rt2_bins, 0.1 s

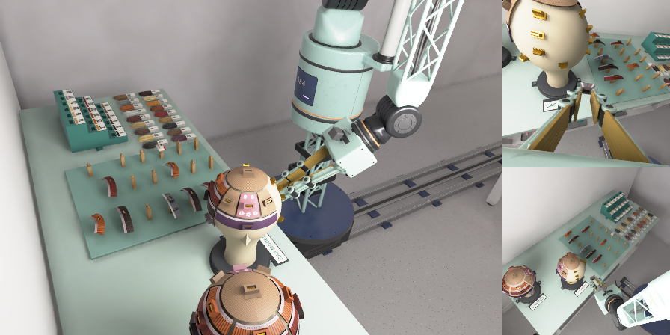R 525 449 148, 64 -32 -69, -34 -93 11, 22. Camera 1040 1067 788, -44 -68 -59, -87 49 8

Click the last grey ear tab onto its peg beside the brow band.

0 127 145 127 124 115 122 255
